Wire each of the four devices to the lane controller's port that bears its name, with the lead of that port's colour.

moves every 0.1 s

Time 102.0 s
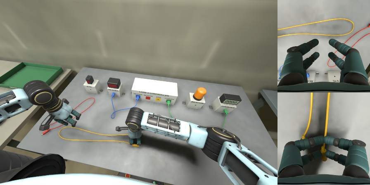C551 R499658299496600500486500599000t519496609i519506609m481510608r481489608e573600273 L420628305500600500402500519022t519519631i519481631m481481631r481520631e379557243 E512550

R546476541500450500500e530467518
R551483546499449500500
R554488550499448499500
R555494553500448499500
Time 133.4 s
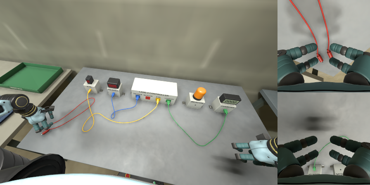C551 R610627267500600500402500520024t519480609i519520609m481520609r481480609e626547197 L375650313503600501538500407024t519520609i519480609m481480609r481520609e378556246 E512550

L485519480500457500500
L492513489500471500500
hold
hold
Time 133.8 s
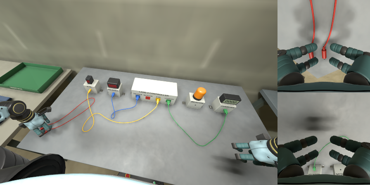C551 R610627267500600500402500520024t519480609i519520609m481520609r481480609e626547197 L371655308503600503570500429024t519520609i519480609m481480609r481520609e378556244 E512550

hold
L500500499
hold
L500500499
hold
hold
L501500500
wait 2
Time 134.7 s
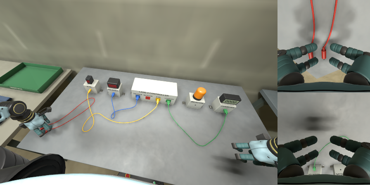C551 R610627267500600500402500520024t519480609i519520609m481520609r481480609e626547197 L371656308503600502571500429024t519520609i519480609m481480609r481520609e378556245 E512550

hold
L500508499501498500500
L499516499501497500500
L499521499
L499520500500498500500
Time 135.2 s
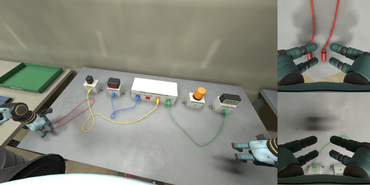C551 R610627267500600500402500520024t519480609i519520609m481520609r481480609e626547197 L371659308503600503572500431024t519520609i519480609m481480609r481520609e378556247 E512550

L500516499
L500512499
L500507499
hold
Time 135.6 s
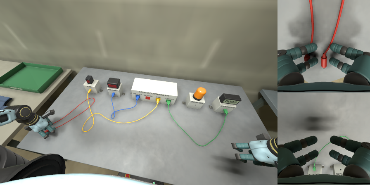C551 R610627267500600500402500520024t519480609i519520609m481520609r481480609e626547197 L371664308503600503573500432024t519520609i519480609m481480609r481520609e378557250 E512550

hold
hold
hold
Lt500495500i500505500m500505500r500495500
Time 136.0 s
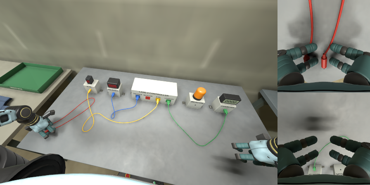C551 R610627267500600500402500520024t519480609i519520609m481520609r481480609e626547197 L371664308502600503573500432024t519520609i519480609m481480609r481520609e378557250 E512550

hold
Lt500495500i500505500m500505500r500495500
Lt500495500i500505500m500505501r500495500
Lt500495500i500505500m500505501r500495500
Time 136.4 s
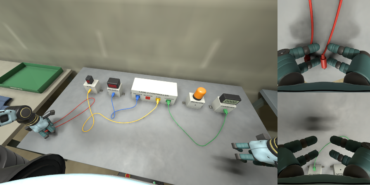C551 R610627267500600500402500520024t519480609i519520609m481520609r481480609e626547197 L371664308502600503573500432012t519514609i519485609m481486609r481515609e378557250 E512550

Lt500495500i500505500m500502500r500495500
L501500499t500495500i500505500m500499500r500500499
Lt500495500i500505500m500499499
Lt500494500i500505500r500501499
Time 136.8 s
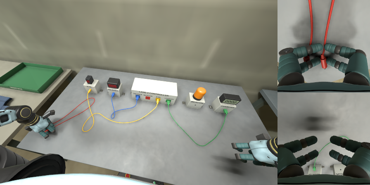C551 R610627267500600500402500520024t519480609i519520609m481520609r481480609e626547197 L371664308503600503573500432000t519508610i519491609m481486610r481514609e378557251 E512550

Lt500494500i500505500
L500500500t500494499i500505500
Li500506499
Li500507498
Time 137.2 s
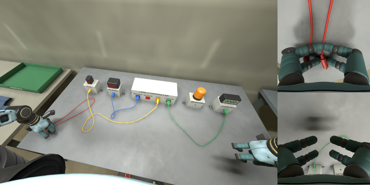C551 R610627267500600500402500520024t519480609i519520609m481520609r481480609e626547197 L371664308503600503573500432000t519505612i519492611m481486609r481514609e378557251 E512550

Lt500497497i500504497
Lt500490491i500513488m500512492r500488492
Lt500484484i500521477m500520482r500480482
Lt500481478i500525467m500524474r500476474
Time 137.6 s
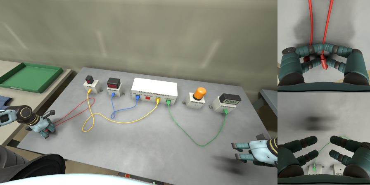C551 R610627267500600500402500520024t519480609i519520609m481520609r481480609e626547197 L371664308503600503573500432000t519504611i519493611m481488608r481511608e378557251 E512550

Li500525468m500523476r500478476
Li500525469
L501496499500502500500t500482480
L505482499500509500500
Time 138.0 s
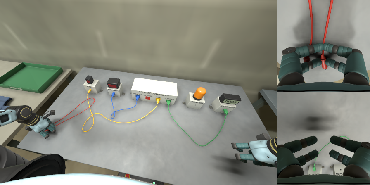C551 R610627267500600500402500520024t519480609i519520609m481520609r481480609e626547197 L371664308503600503573500431000t519504610i519494610m481489607r481511607e378557251 E512550

L512464500500519500500e500497473
L527449502500532500500
L544441504500542500500
L560444506500548500500
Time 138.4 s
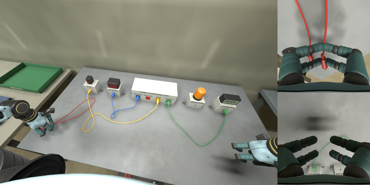C551 R610627267500600500402500520024t519480609i519520609m481520609r481480609e626547197 L376654308503600503557500418000t519504610i519494610m481489607r481511607e378556242 E512550

L571450507500550500500
L578459508500550500500
L583466509500550500500
L586473510500549500500
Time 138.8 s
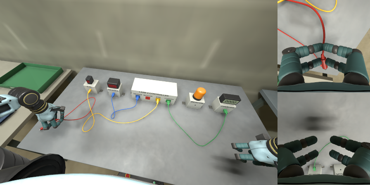C551 R610628267500600500402500520024t519480609i519520609m481520609r481480609e626547197 L399638311503600501503501400000t519504610i519494610m481489607r481511607e378555242 E512550

L588478510499548499500
L589483510499547499500
L590487510499546499500
L591491511500546499500
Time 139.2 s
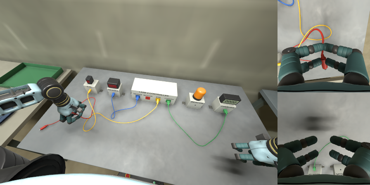C551 R610628267500600500402500520024t519480609i519520609m481520609r481480609e626547197 L426632315503600498455500411000t519504610i519494610m481489607r481511607e379556258 E512550

L591494512500545499500
L591498512500545499500e537508582
L591500513500544499500
L590503514500544499500
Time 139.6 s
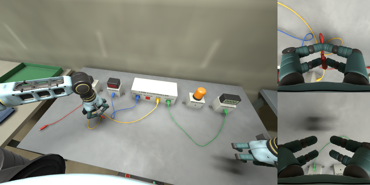C551 R610627267500600500402500520024t519480609i519520609m481520609r481480609e626547197 L453631319502600497419500441000t519504610i519494610m481489607r481511607e389559282 E512550

L589506515500543499500
L589511516500543499500
L588515517500543499500
L587521519500543499500e583513545
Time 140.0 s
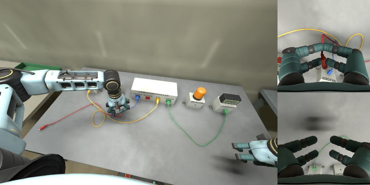C551 R610627267500600500402500520024t519480609i519520609m481520609r481480609e625547196 L480633324500600495401499483000t519504610i519494610m481489607r481511607e409561303 E512550

L584526522500542499500e586515535
L579535525501538499500e585519524
L571542527501533498500e583524514
L555546527501523498500
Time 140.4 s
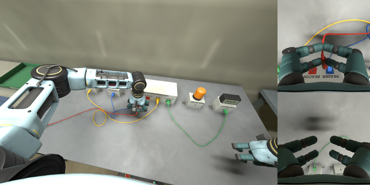C551 R610627267500600500402500520024t519480609i519520609m481520609r481480609e625547196 L504643331498600494403499524000t519504610i519494610m481489607r481511607e435567312 E512550

L537544524
L520533517
L508519510502502499500
hold
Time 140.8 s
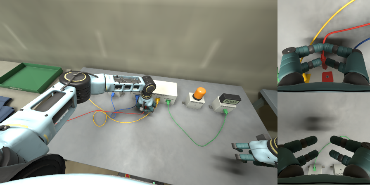C551 R610627267500600500402500520024t519480609i519520609m481520609r481480609e625547196 L514654337498600495406500535000t519504610i519494610m481489607r481511607e448573312 E512550

hold
hold
hold
hold
L499500499
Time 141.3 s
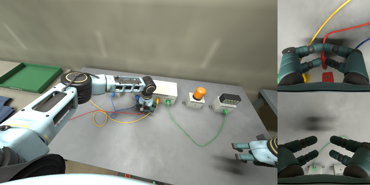C551 R610627267500600500402500520024t519480609i519520609m481520609r481480609e625547196 L514655338499600496406500535000t519504610i519494610m481489607r481511607e449574312 E512550

hold
L498500499
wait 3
L500498509
L502496518
L503496522500499500500
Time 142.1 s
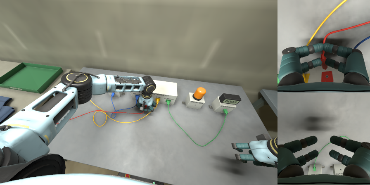C551 R610627267500600500402500520024t519480609i519520609m481520609r481480609e625547196 L514655340499600496406500535000t519504610i519494610m481489607r481511607e450574312 E512550

L503498520
L502501516
L501503512
L501502509
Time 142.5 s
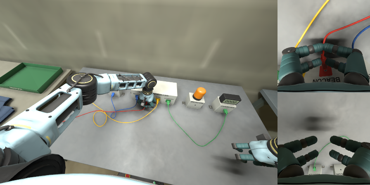C551 R610627267500600500402500520024t519480609i519520609m481520609r481480609e625547196 L515655346498600495406500535000t519504610i519494610m481489607r481511607e454574311 E512550

L501500507
L500499505
hold
hold
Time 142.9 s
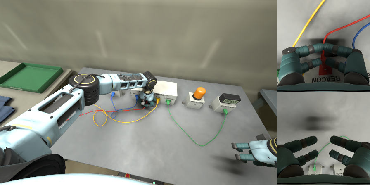C551 R610627267500600500402500520024t519480609i519520609m481520609r481480609e625547197 L516655348499600496406500535000t519504610i519494610m481489607r481511607e456575311 E512550

hold
hold
hold
L498499498
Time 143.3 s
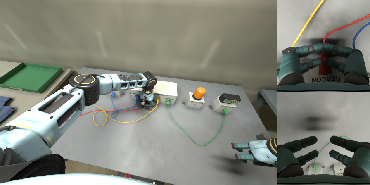C551 R610627267500600500402500520024t519480609i519520609m481520609r481480609e625547197 L516655348499600496406500535000t519504610i519494610m481489607r481511607e456575311 E512550

L498499494
L497500489
L496500483
L494499475
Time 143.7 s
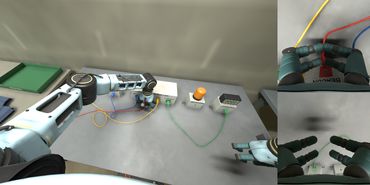C551 R610627267500600500402500520024t519480609i519520609m481520609r481480609e625547196 L515655344499600496406500534000t519504610i519494610m481489607r481511607e453575311 E512550

L493498471e483495503
L494498477
hold
L498499494
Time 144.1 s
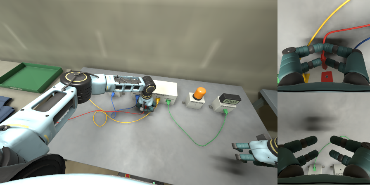C551 R610627267500600500402500520024t519480609i519520609m481520609r481480609e625547196 L514655338499600496406500535000t519504610i519494610m481489607r481511607e448573312 E512550

hold
hold
hold
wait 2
L501498509500499499500
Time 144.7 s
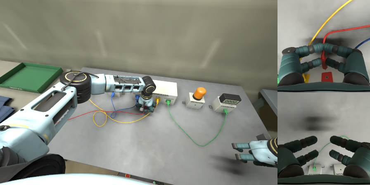C551 R610627267500600500402500520024t519480609i519520609m481520609r481480609e625547196 L514655338499600496406500535000t519504610i519494610m481489607r481511607e448573312 E512550

L503497517
L504497521
L504498520500499500500
L503501516
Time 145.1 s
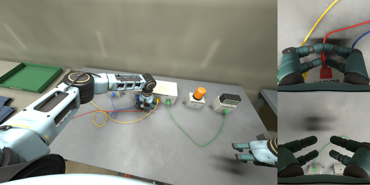C551 R610627267500600500402500520024t519480609i519520609m481520609r481480609e625547196 L515654343499600495406501534000t519504610i519494610m481489607r481511607e451573311 E512550

L502503512
L500502509
L500500507
hold
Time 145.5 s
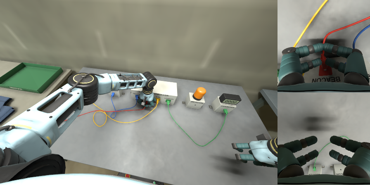C551 R610627267500600500402500520024t519480609i519520609m481520609r481480609e625547196 L515655347499600495406501533000t519504610i519494610m481489607r481511607e455574311 E512550

hold
hold
hold
L499499502
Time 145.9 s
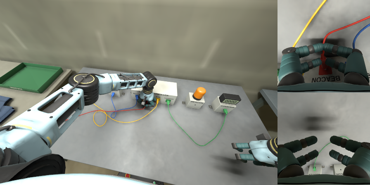C551 R610627267500600500402500520024t519480609i519520609m481520609r481480609e625547197 L516655348499600495406501533000t519504610i519494610m481489607r481511607e455574311 E512550

L499498502
L500498504
L500498506
L500499508
